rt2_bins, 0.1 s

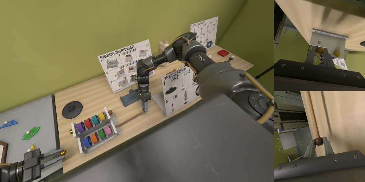R 328 -196 57, -69 25 -68, 71 3 -71, 26. L 290 302 93, 6 -86 -51, 100 7 0, 25. Base. Camera 114 -31 668, 51 -25 -83, -44 -90 0

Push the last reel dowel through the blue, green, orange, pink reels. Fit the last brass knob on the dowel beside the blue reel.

0 128 134 128 128 128 128 226 129 127 126 126 141 128 228 128 128 128
